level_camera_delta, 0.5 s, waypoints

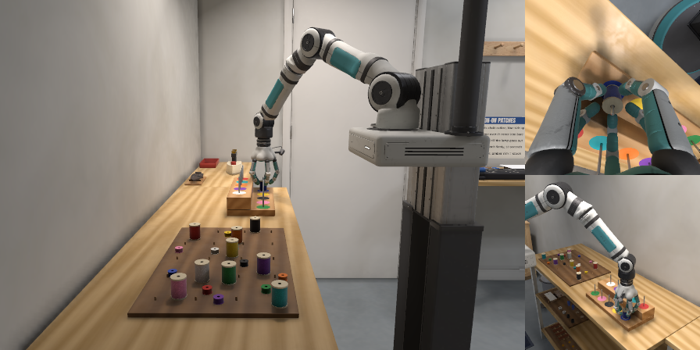R 6 328 1672, 0 100 0, -32 0 -95, 42, tips 0 -29 146, 28 -9 146, 18 24 146, -17 24 146, -28 -9 146. Base. Camera 396, 0 18 98, 100 -1 0

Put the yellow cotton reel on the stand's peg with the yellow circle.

R500480499500500500503t500498500i502499500m501501500r499502500l498500500 B500500500
